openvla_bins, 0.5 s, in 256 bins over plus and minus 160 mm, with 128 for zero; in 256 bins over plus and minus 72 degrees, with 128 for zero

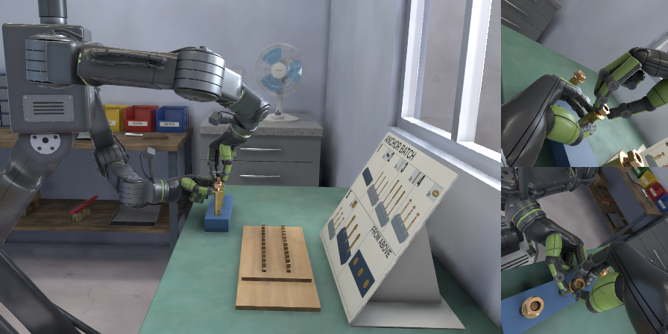R -80 25 1312, -5 98 21, -64 -19 74, 10, tips 15 33 124, 25 59 126, 6 56 124, -10 43 56, -22 42 51. L -90 62 1323, 97 20 -17, -21 22 -95, 12, tips 15 -33 124, 24 -59 125, 6 -59 125, -10 -43 56, -22 -42 51. Base. Camera 441, 2 -97 -23

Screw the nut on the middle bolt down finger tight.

128 128 129 128 132 129 0 128 128 128 128 128 128 128 128 128 128 128 128 128 128 128 128 128 128 128 128 128 0 128 128 128 128 128 128 128 128 128 128 128 128 128 128 128 128 128 128
